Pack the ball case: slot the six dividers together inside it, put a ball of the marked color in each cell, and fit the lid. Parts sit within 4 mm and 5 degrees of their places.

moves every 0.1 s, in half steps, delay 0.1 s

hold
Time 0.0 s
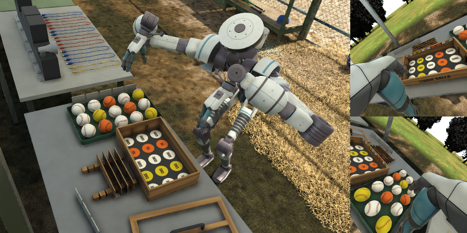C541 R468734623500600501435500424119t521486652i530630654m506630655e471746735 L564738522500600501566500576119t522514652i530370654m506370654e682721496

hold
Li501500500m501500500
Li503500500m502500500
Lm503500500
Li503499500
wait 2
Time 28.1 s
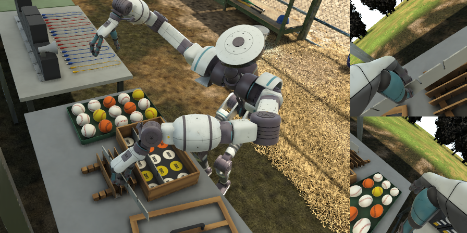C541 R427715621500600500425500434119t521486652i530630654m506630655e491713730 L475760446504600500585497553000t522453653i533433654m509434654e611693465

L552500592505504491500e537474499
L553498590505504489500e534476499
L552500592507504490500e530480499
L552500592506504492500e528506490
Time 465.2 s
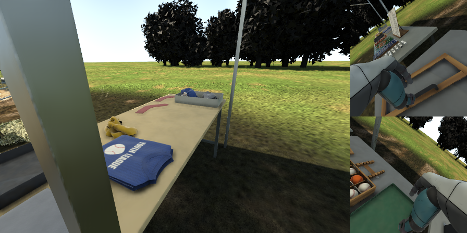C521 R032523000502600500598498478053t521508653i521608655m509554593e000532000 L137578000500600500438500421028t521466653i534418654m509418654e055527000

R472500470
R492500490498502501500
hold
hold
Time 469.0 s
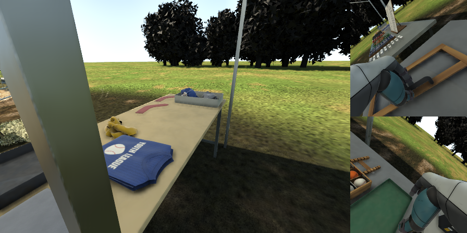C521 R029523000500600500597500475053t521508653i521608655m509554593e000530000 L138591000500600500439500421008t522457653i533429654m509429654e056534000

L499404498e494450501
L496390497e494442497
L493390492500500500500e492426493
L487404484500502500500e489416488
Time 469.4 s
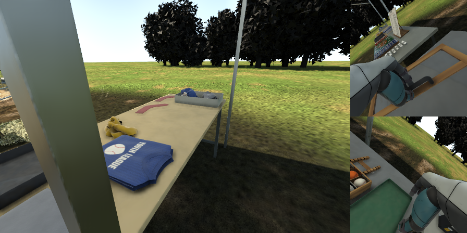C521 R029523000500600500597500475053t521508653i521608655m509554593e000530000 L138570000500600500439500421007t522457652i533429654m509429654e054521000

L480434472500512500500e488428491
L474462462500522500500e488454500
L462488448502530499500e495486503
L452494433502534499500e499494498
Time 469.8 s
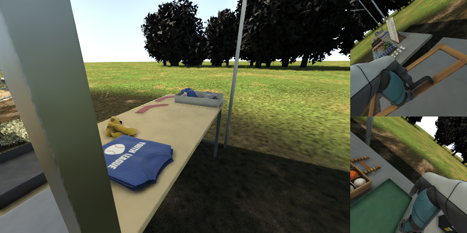C521 R029523000500600500597500475053t521508653i521608655m509554593e000530000 L132561000501600501428501431007t522457653i533429654m509430654e052511000

L447498424500536500500e499494498
L446494422499536498500e501492493
L443494421499538498500t501477491e503496489
L444496423500538500500e505494484
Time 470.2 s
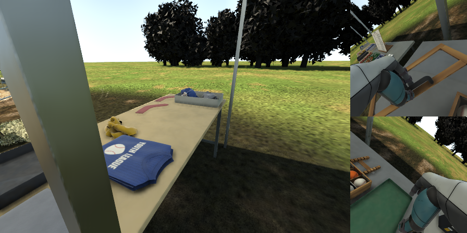C521 R029523000500600500597500475053t521508653i521608655m509554593e000530000 L120561000502600501412502453007t522457653i533429654m509430654e053510000

L446496422500536500500e506492481
L446496422500536500500e507498480
L444496423500538500500e508504482
L444496423500538500500e511510478
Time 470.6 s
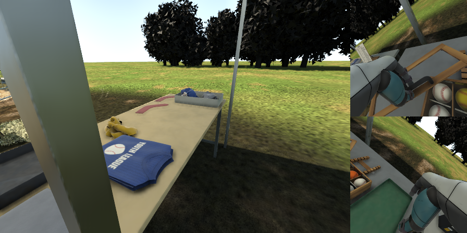C521 R029523000500600500597500475053t521508653i521608655m509554593e000530000 L108561000503600501402503479007t522457652i533429654m509429654e055509000

L446494422499536498500
L447498424499536498500
L446496422500536500500
L444496423500536500500e510500465
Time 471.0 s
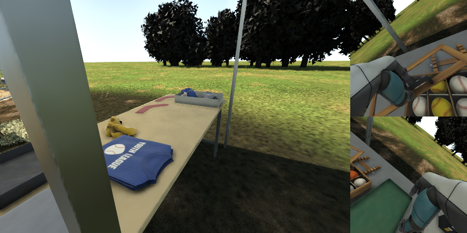C521 R029523000500600500597500475053t521508653i521608655m509554593e000530000 L097561000504600501400504507007t521457652i533429654m509429654e057511000

L444496423500538500500e508492464
L447496424499538498500e508496464
L448496426499536498500e509502463
L452498433500532500500e509506463
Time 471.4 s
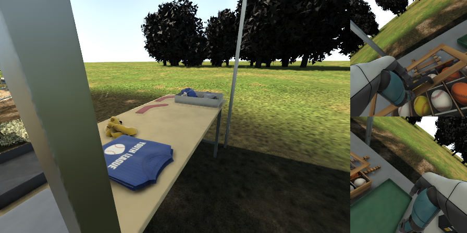C521 R029523000500600500597500475053t521508653i521608655m509554593e000530000 L085561000506600501406505534007t521457652i533429654m509429654e059510000

L467506452500522500500e507506476
L481516474500512500500e506510485
L492510490498506501500e502504495
Le500502500
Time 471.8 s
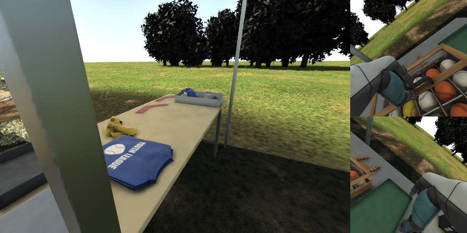C521 R029523000500600500597500475053t521508653i521608655m509554593e000530000 L080563000506600500411505545007t521457652i533429654m509429654e060512000

hold
hold
L500508496500500496500
L499518494501502493500
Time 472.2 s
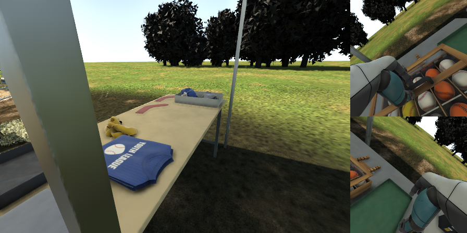C521 R029523000500600500597500475053t521508653i521608655m509554593e000530000 L080564000507600500411506545007t521457652i533429654m509429654e061512000

L499522494502502495500
L500520496500500496500
L499518498501500497500
L499514498
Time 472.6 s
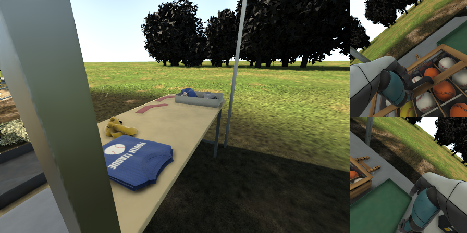C521 R029523000500600500597500475053t521508653i521608655m509554593e000530000 L080570000510599501412509546007t521457652i533429654m509429654e062515000

L495506496
L493500492
L492496493e500494491
L493498495498500501500e499494498
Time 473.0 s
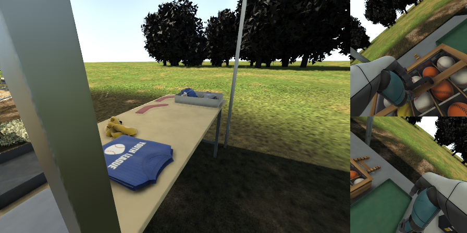C521 R029523000500600500597500475053t521508653i521608655m509554593e000530000 L079571000510599501412509546007t521457652i533429654m509429654e062515000

L497502499496500502500t502477492i498511496m499512493
L496504502496500502500
L496500505
L494498506497500499500
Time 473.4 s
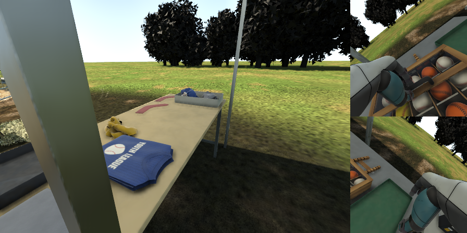C521 R029523000500600500597500475053t521508653i521608655m509554593e000530000 L079572000509600499412509546007t521457652i533429654m509429654e062516000

L492498507
L493498508501500502500
L497500504502500504500
L502504499503500505500
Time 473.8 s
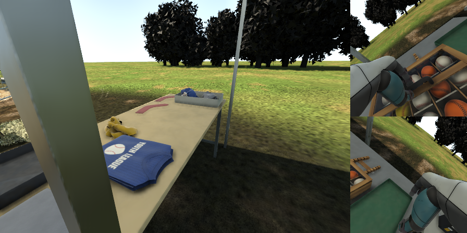C521 R029523000500600500597500475053t521508653i521608655m509554593e000530000 L078572000508600499412508546007t521457652i533429654m509429654e062517000

L504508498503500505500
L504506500503500505500
L504506500
L504506498
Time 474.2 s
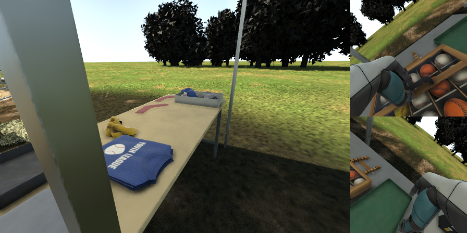C521 R029523000500600500597500475053t521508653i521608655m509554593e000530000 L079575000505600500411504546007t521457652i533429654m509429654e062518000

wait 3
L500496500
hold
L500498500
hold
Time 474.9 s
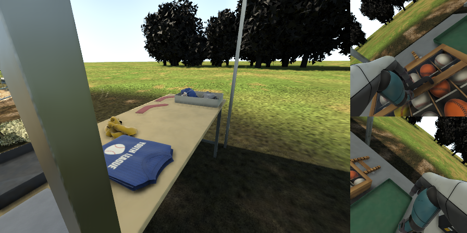C521 R029523000500600500597500475053t521508653i521608655m509554593e000530000 L079575000505600500411504546007t521457652i533429654m509429654e062518000

L500496500
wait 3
L498500501t501484495i499508497m499509496
Lt500495499i500502499m500503499
Lt500501500i500499500m500499500
hold
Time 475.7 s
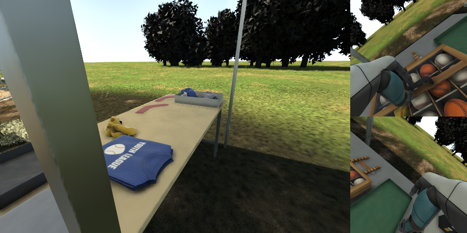C521 R029523000500600500597500475053t521508653i521608655m509554593e000530000 L079575000505600500411504546010t521458653i533428654m509428655e062518000

L500500500t500501500i500499500
Lm500499500
Lt500503500i500497500m500497500
Lt500507500i500492500m500491500
Lt500511500i500489500m500489500
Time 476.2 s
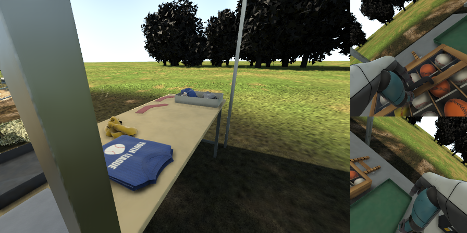C521 R029523000500600500597500475053t521508653i521608655m509554593e000530000 L079575000505600500411504546017t521462653i533424654m509424654e062518000

Lt500508500m500491500
Lt500504500
Li500498500
L500494500
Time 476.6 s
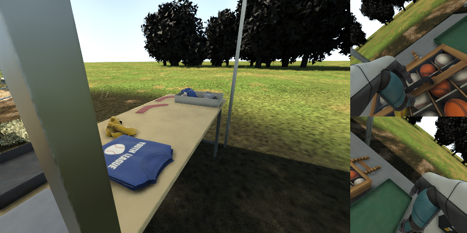C521 R029523000500600500597500475053t521508653i521608655m509554593e000530000 L079575000505600500411504546034t521469653i533415654m509415654e062518000

L500470500
L500440500
L498414501e488452500
L498398501e485440497
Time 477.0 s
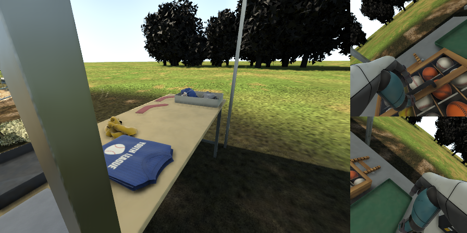C521 R029523000500600500597500475053t521508653i521608655m509554593e000531000 L079563000505600500411504546034t521470653i533415654m509415654e061513000

L497392504e484444504
L498400517501498502500e483452511
L496434555501490502500e481466540
L496468589499484503500e478484569
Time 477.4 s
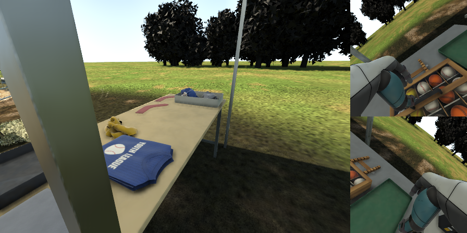C521 R029524000500600500597500475053t521508653i521608655m509554593e000530000 L078543000504600501410504543034t521469653i533415654m509415654e057502000

L494490606499480503500e477498588
L492498611499480503500e472500591
L491500609501480502500
L490502608501480502500
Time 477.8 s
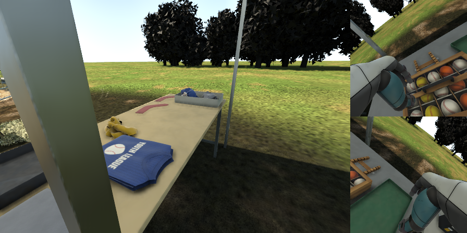C521 R029523000500600500597500475053t521508653i521608655m509554593e000530000 L077542000503600500405503530034t521469653i533415654m509415654e051502000

L493502609501480502500e463510586
L494502610501480502500e458510587
L492502611502480504500e454510587
L491502609502480504500e450512584
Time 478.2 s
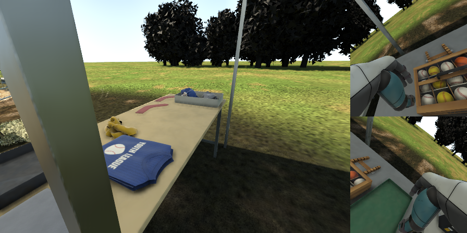C521 R029523000500600500597499475053t521508653i521608655m509554593e000530000 L075542000502600500401502515034t521470653i533415654m509415654e042505000

L491502609501480502500e447516582
L492502607501480502500e445518575
R500500500 L493500592501482502500e450516566
L494502572501486502500e460512547
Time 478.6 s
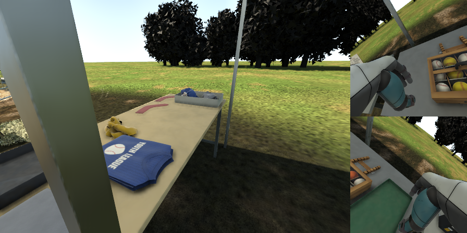C521 R029523000500600500597500475053t521508653i521608655m509554593e000530000 L073542000501600499400501501034t521469653i533415654m509415654e030509007

L498500538e478506523
hold
L502502499
L502502499501500502500
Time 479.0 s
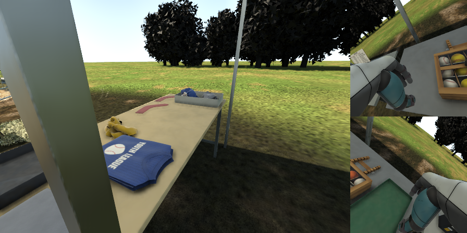C521 R029523000500600500597500475053t521508653i521608655m509554593e000530000 L073542000501600500400501498034t521469653i533415654m509415654e027510011

hold
hold
hold
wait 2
L500502500
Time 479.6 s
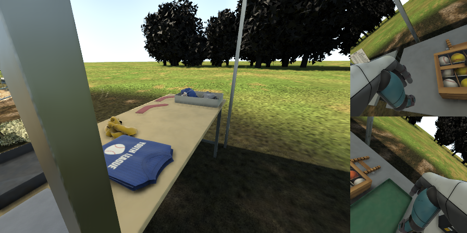C521 R029523000500600500597500475053t521508653i521608655m509554593e000530000 L073542000500600500400500498034t521469653i533415654m509415654e027510010

hold
hold
hold
hold
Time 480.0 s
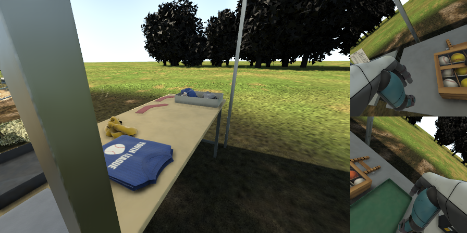C521 R029523000500600500597500475053t521508653i521608655m509554593e000530000 L073542000500600500400500498034t521469653i533415654m509415654e027510010

hold
hold
hold
hold
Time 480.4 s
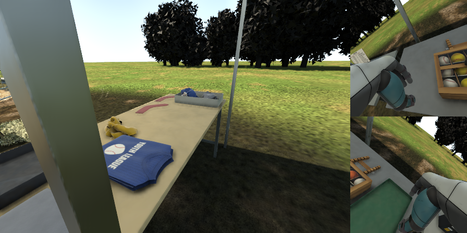C521 R029523000500600500597500475053t521508653i521608655m509554593e000530000 L073542000500600500400500498034t521469653i533415654m509415654e027510010

hold
hold
hold
hold
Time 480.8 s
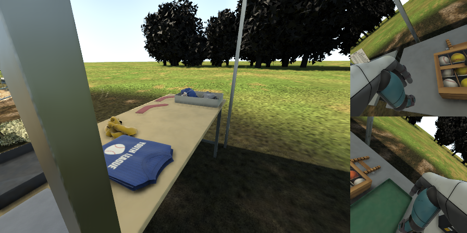C521 R029523000500600500597500475053t521508653i521608655m509554593e000530000 L073542000500600500400500498034t521469653i533415654m509415654e027510010

done
